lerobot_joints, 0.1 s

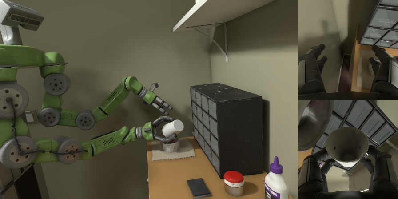R joints -49 -2 55 32 63 68 -135, 629 106 127, 98 -15 9, 2 58 82, 59, tips 18 -38 146, 18 36 146, -18 34 146, -18 -36 146. L joints 13 -22 81 68 156 96 -124, 621 305 181, 74 9 -67, 12 -99 0, 117, tips 19 67 146, 18 -66 147, -18 -67 147, -18 67 147. Torso joints 769. Camera 530 -804 471, 0 98 -20, 99 -3 -12
{"right_j1.pos": -48.6, "right_j2.pos": -1.7, "right_j3.pos": 55.1, "right_j4.pos": 32.1, "right_j5.pos": 62.5, "right_j6.pos": 68.1, "right_j7.pos": -135.0, "right_grip.pos": 46, "right_thumb_x.pos": 18.4, "right_thumb_y.pos": -38.3, "right_thumb_z.pos": 146.2, "right_index_x.pos": 18.4, "right_index_y.pos": 36.3, "right_index_z.pos": 146.4, "right_middle_x.pos": -18.4, "right_middle_y.pos": 33.6, "right_middle_z.pos": 146.4, "right_ring_x.pos": -18.4, "right_ring_y.pos": -35.7, "right_ring_z.pos": 146.3, "left_j1.pos": 13.2, "left_j2.pos": -22.1, "left_j3.pos": 81.4, "left_j4.pos": 68.2, "left_j5.pos": 155.7, "left_j6.pos": 95.6, "left_j7.pos": -123.9, "left_grip.pos": 93, "left_thumb_x.pos": 18.7, "left_thumb_y.pos": 66.9, "left_thumb_z.pos": 146.5, "left_index_x.pos": 18.4, "left_index_y.pos": -66.4, "left_index_z.pos": 146.9, "left_middle_x.pos": -18.4, "left_middle_y.pos": -67.3, "left_middle_z.pos": 146.7, "left_ring_x.pos": -18.4, "left_ring_y.pos": 67.2, "left_ring_z.pos": 146.8, "t1.pos": 768.8}

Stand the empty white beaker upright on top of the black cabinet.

{"right_j1.pos": -48.0, "right_j2.pos": -4.8, "right_j3.pos": 60.2, "right_j4.pos": 35.0, "right_j5.pos": 67.9, "right_j6.pos": 68.9, "right_j7.pos": -136.1, "right_grip.pos": 35, "right_thumb_x.pos": 18.4, "right_thumb_y.pos": -29.3, "right_thumb_z.pos": 144.7, "right_index_x.pos": 18.4, "right_index_y.pos": 22.6, "right_index_z.pos": 143.7, "right_middle_x.pos": -18.4, "right_middle_y.pos": 20.3, "right_middle_z.pos": 143.7, "right_ring_x.pos": -18.4, "right_ring_y.pos": -22.5, "right_ring_z.pos": 143.6, "left_j1.pos": 13.2, "left_j2.pos": -22.1, "left_j3.pos": 81.4, "left_j4.pos": 68.3, "left_j5.pos": 155.7, "left_j6.pos": 95.6, "left_j7.pos": -123.9, "left_grip.pos": 93, "left_thumb_x.pos": 18.7, "left_thumb_y.pos": 66.8, "left_thumb_z.pos": 146.5, "left_index_x.pos": 18.4, "left_index_y.pos": -66.6, "left_index_z.pos": 146.9, "left_middle_x.pos": -18.4, "left_middle_y.pos": -66.9, "left_middle_z.pos": 146.7, "left_ring_x.pos": -18.4, "left_ring_y.pos": 66.6, "left_ring_z.pos": 146.7, "t1.pos": 768.9}
